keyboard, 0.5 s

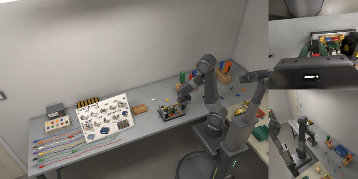R 322 1386 1262, 0 100 1, -94 0 -35, 35. Base. Camera 1470, -5 67 74, 100 8 0

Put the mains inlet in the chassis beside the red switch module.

> w1 z10
